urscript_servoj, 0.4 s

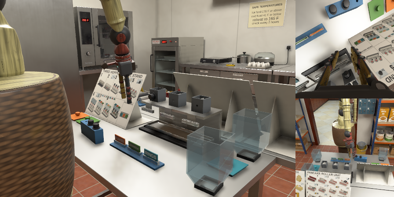R joints 0 25 34 100 48 9 -7, 600 35 190, 25 11 -96, 61 75 25, 45. Torso joints 397. Base. Camera -208 -598 435, 81 53 -24, 54 -84 -2
servoj([-0.0065, 0.4310, 0.5980, 1.7474, 0.8376, 0.1490, -0.1158])
rq_move(168)
set_torso([0.397])
set_base([0.000, 0.000, 0.0000])

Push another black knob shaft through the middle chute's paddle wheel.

servoj([0.0612, 0.3515, 0.8326, 1.6296, 1.2925, 0.4157, -0.2595])
set_torso([0.394])
